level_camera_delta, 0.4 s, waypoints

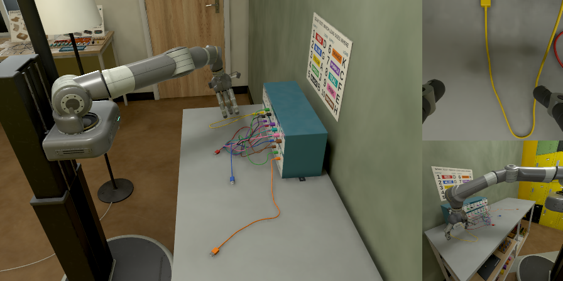R 48 808 1539, 25 97 1, 8 -1 -100, 112, tips 0 -72 176, 30 124 157, 0 63 178, -30 125 157. Base. Camera 893, -3 55 83, 100 5 0

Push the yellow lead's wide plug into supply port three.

R503515501500499500470t500513499i500500500m500481495r500500500 B500500500
